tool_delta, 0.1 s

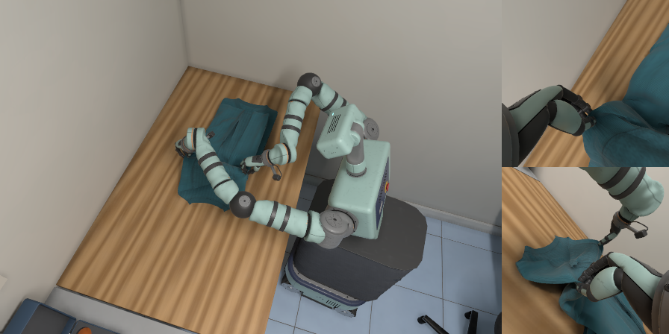R 47 1151 740, -16 99 4, -96 -16 22, 0, tips 13 37 102, 16 49 105, 3 49 104. L -204 1150 814, 7 100 -5, 83 -9 -55, 1, tips 15 -34 103, 19 -46 105, 4 -48 104. Base. Camera 2061, 4 83 55, 100 -5 0

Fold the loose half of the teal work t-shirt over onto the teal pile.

R484499492501500499500t501512495i500489496m500496498 L516497492501500504499t500486494i498512495m500504498 B500500500
